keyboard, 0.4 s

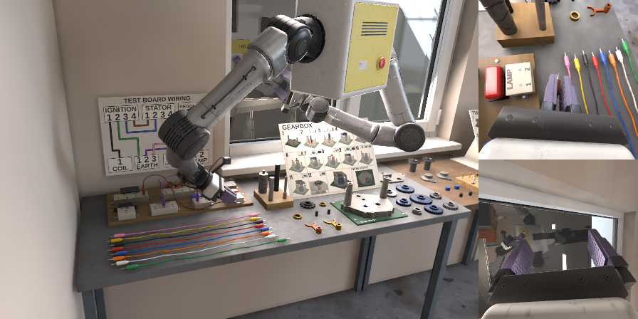R 165 226 1446, -75 -48 46, 10 -76 -64, 94. L -13 587 1191, 80 60 9, 6 6 -100, 9. Base. Camera 1411, 1 35 94, 100 -3 0

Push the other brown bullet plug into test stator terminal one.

L> a43 r82 w27 e15 j12 x9
